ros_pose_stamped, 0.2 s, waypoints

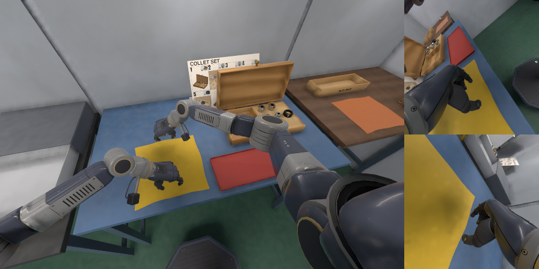R 613 41 53, 29 0 -96, -1 100 0, 33, tips 15 13 124, 15 80 126, 6 44 74, -10 40 66, -21 39 59. L 368 43 53, 0 0 -100, -2 100 0, 33, tips 15 -13 124, 15 -80 125, 6 -43 74, -10 -40 66, -21 -39 60. Base. Head -14 50. Camera 110 -18 645, 62 -15 -77, -24 -97 0
right_pose: {position: {x: 0.6127, y: 0.0413, z: 0.0529}, orientation: {x: -0.007, y: 0.989, z: 0.001, w: 0.147}}
right_gripper: {position: 0.0334}
right_thumb: {thumb_x: 0.0151, thumb_y: 0.0133, thumb_z: 0.1245}
right_index: {index_x: 0.0152, index_y: 0.0800, index_z: 0.1255}
right_middle: {middle_x: 0.0059, middle_y: 0.0436, middle_z: 0.0745}
right_ring: {ring_x: -0.0098, ring_y: 0.0401, ring_z: 0.0660}
right_little: {little_x: -0.0210, little_y: 0.0394, little_z: 0.0594}
left_pose: {position: {x: 0.3682, y: 0.0426, z: 0.0530}, orientation: {x: 0.010, y: -1.000, z: -0.001, w: 0.002}}
left_gripper: {position: 0.0334}
left_thumb: {thumb_x: 0.0151, thumb_y: -0.0133, thumb_z: 0.1244}
left_index: {index_x: 0.0148, index_y: -0.0799, index_z: 0.1254}
left_middle: {middle_x: 0.0061, middle_y: -0.0435, middle_z: 0.0740}
left_ring: {ring_x: -0.0099, ring_y: -0.0401, ring_z: 0.0663}
left_little: {little_x: -0.0212, little_y: -0.0392, little_z: 0.0599}
base: {forward: 0.0000, left: 0.0000, turn_left: 0.000}
head: {pan: -0.241, tilt: 0.869}

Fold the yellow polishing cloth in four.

right_pose: {position: {x: 0.6129, y: 0.0457, z: 0.0259}, orientation: {x: -0.011, y: 0.989, z: 0.000, w: 0.151}}
right_thumb: {thumb_x: 0.0149, thumb_y: 0.0136, thumb_z: 0.1247}
right_index: {index_x: 0.0153, index_y: 0.0798, index_z: 0.1255}
right_middle: {middle_x: 0.0059, middle_y: 0.0429, middle_z: 0.0745}
right_ring: {ring_x: -0.0099, ring_y: 0.0404, ring_z: 0.0665}
right_little: {little_x: -0.0214, little_y: 0.0393, little_z: 0.0591}
left_pose: {position: {x: 0.3670, y: 0.0455, z: 0.0261}, orientation: {x: 0.012, y: -1.000, z: -0.001, w: 0.001}}
left_gripper: {position: 0.0331}
left_thumb: {thumb_x: 0.0149, thumb_y: -0.0130, thumb_z: 0.1246}
left_index: {index_x: 0.0155, index_y: -0.0799, index_z: 0.1256}
left_middle: {middle_x: 0.0060, middle_y: -0.0430, middle_z: 0.0741}
left_ring: {ring_x: -0.0099, ring_y: -0.0400, ring_z: 0.0668}
left_little: {little_x: -0.0210, little_y: -0.0393, little_z: 0.0600}
base: {forward: 0.0000, left: -0.0001, turn_left: 0.000}
head: {pan: -0.239, tilt: 0.869}
